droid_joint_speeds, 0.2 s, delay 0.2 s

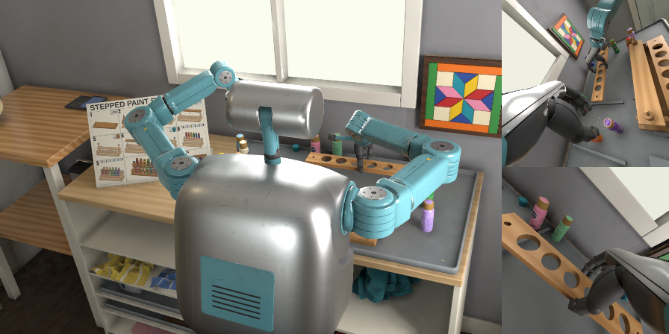R joints 100 25 -88 91 51 -76 71, 638 -81 98, 1 0 -100, 100 0 1, 52, tips 15 12 124, 23 79 126, 7 79 125. L joints 110 58 -74 104 100 -73 -3, 543 220 241, 0 0 -100, -64 77 0, 33, tips 15 -23 125, 24 -71 125, 7 -71 125. Torso joints 178. Base. Camera -887 -479 1082, 75 40 -53, 41 -91 -10

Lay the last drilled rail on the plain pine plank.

[0.13, -0.11, 0.09, 0.63, 0.13, -0.53, 0.53, 0.61, 0.000, 0.000, 0.000, 0.000, 0.000, 0.000, 0.000, 0.000, 0.000, -0.02, 0.00, -0.01, 0.00, -0.01, 0.02, -0.01, 0.66, 0.000, 0.000, 0.000, 0.000, 0.000, 0.000, 0.000, 0.000, 0.000, 0.008, 0.000, 0.000, 0.00]
